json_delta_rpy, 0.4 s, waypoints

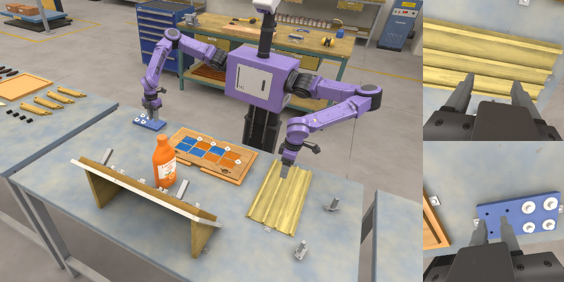R 461 -399 68, 0 1 -100, 14 -99 -1, 25. L 440 350 108, 0 0 -100, -99 -14 0, 67. Base. Camera 1292 537 865, -66 -44 -61, -58 82 4

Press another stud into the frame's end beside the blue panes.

{"right": {"position": {"x": 13.2, "y": -71.5, "z": -10.9}, "rotation": {"roll": -0.6, "pitch": 0.0, "yaw": -0.1}}, "left": {"position": {"x": 0.1, "y": 0.2, "z": -0.2}}}
